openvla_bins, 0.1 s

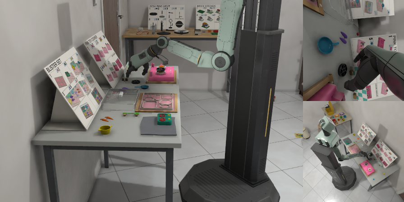R -92 -157 2004, -23 56 79, -91 15 -38, 54, tips 19 6 148, 19 106 150, 8 53 89, -13 48 80. Base. Camera 601, -1 -94 -35

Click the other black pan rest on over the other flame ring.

128 131 129 128 128 128 118 128 130 128 128 126 127 128 128 128 128 128 128 128 128 128
